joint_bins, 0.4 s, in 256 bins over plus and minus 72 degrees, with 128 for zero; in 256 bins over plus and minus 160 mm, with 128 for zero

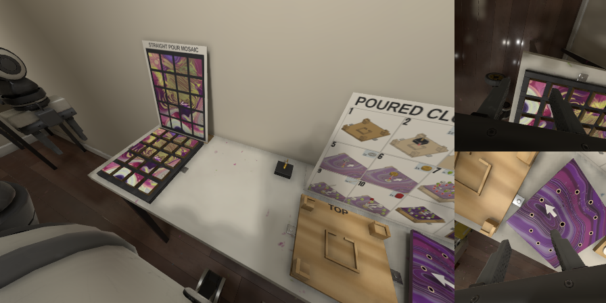R joints 75 87 -68 133 -85 96 3, 296 -324 131, 0 0 -100, 69 -72 0, 58. L joints 65 115 -69 97 100 -87 73, 226 600 141, 0 0 -100, 100 -1 0, 58. Torso joints 377. Base. Head 25 44. Camera 114 35 434, 65 30 -69, 42 -91 0

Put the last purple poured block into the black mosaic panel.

done
